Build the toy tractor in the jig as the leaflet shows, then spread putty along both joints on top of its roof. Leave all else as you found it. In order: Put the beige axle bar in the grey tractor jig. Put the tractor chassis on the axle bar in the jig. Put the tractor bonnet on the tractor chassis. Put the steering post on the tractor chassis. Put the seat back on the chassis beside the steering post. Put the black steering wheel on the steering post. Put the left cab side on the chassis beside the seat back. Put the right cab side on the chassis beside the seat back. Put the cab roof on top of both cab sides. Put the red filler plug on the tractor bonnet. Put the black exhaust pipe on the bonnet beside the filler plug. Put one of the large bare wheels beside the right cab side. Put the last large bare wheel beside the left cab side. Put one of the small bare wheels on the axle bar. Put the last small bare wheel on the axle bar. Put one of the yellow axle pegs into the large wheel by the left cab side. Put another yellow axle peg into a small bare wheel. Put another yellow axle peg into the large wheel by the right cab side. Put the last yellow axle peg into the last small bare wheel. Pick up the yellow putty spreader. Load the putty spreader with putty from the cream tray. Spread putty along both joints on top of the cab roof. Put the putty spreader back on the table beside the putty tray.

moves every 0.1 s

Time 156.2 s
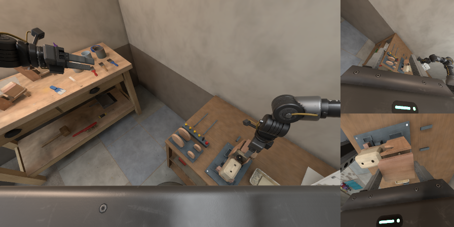C554 R600661308508599492570500571083e640557295 L419576365575550544566439457070e343543274 E500555

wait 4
R500499500
hold
hold
hold
R499501501
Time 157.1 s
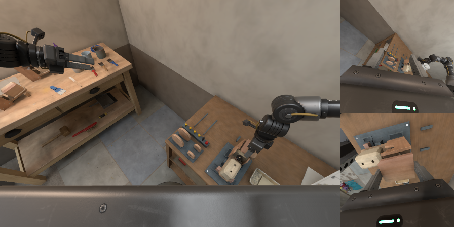C554 R599661308508599492570500571083e640557295 L419576365575550544566439457070e343543274 E500555

R499502501499500501500
R500504501
R500505501
R500505501
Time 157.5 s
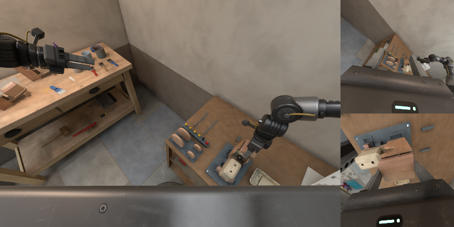C554 R599662309507599491570501571083e639558295 L419576365575550544566439457070e343543274 E500555

R498503501
R497501502501500501500
R498500502502500502500
R499501500504500504500
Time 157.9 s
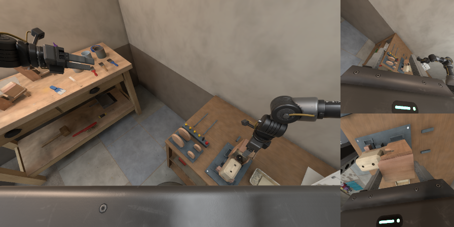C554 R599663310506600493570501571083e639558295 L419576365575550544566439457070e343543274 E500555

R500502499506500506500e515507475
R501503499506500506500
R502502498
R502503499
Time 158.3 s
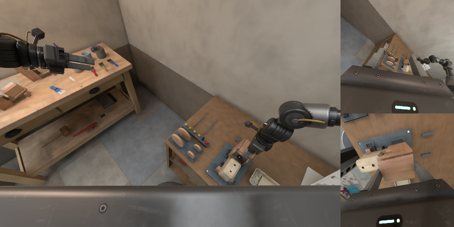C554 R598664310499600499570501571083e644561287 L419576365575550544566439457070e342543275 E500555

R500503500
R499505501
R499505501
R500506500
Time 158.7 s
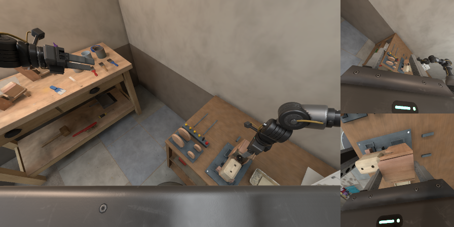C554 R599666310500600500570501571083e644561287 L419576365575550544566439457070e343543274 E500555

R501500499
hold
hold
hold
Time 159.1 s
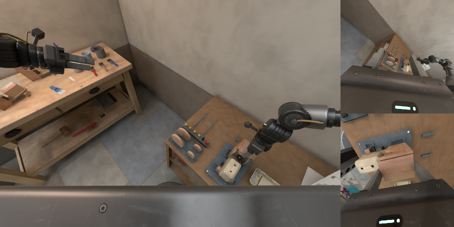C554 R599665309499600499570501571083e644561287 L419576365575550544566439457070e343543274 E500555

hold
hold
R500500500500500500513
R500500500
